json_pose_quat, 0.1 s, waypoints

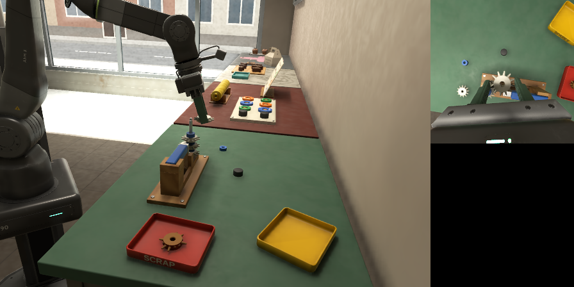R 330 445 1024, 15 26 -96, 88 -48 0, 54. Base. Camera 1022 42 1277, -78 50 -38, 53 85 4
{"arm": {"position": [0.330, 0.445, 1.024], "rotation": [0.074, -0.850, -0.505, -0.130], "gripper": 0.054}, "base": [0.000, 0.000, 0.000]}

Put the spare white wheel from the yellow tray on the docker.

{"arm": {"position": [0.287, 0.440, 1.033], "rotation": [0.076, -0.857, -0.494, -0.127], "gripper": 0.048}}
